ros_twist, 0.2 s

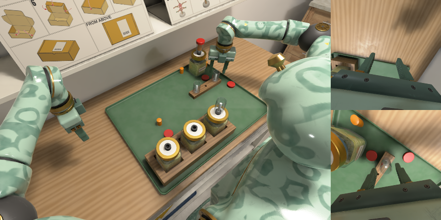R 545 -332 91, 0 1 -100, -71 -70 -1, 52. L 551 319 180, 0 1 -100, 100 -1 0, 60. Base. Camera 135 260 662, 51 -34 -79, -59 -80 -4

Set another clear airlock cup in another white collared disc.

right_twist: {linear: {x: 0.005, y: 0.000, z: -0.111}, angular: {x: 0.00, y: 0.01, z: 0.00}}
right_gripper: {position: 0.049}
left_twist: {linear: {x: 0.000, y: 0.000, z: 0.000}, angular: {x: 0.00, y: 0.00, z: 0.00}}
left_gripper: {position: 0.060}
cmd_vel: {linear: {x: 0.000, y: 0.000}, angular: {z: 0.00}}
